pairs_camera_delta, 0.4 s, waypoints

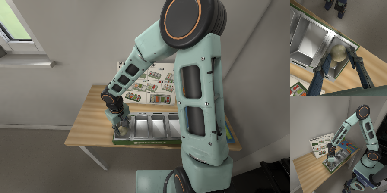R -127 176 678, 0 68 74, -68 54 -49, 51. Base. Camera 1580, 0 -67 -74

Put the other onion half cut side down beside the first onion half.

position x=+2 y=+24 z=+27 rotation rx=+0.0 ry=+0.1 rz=+0.3 grip=-4 | base forward=+0 left=+0 turn_left=+0.0
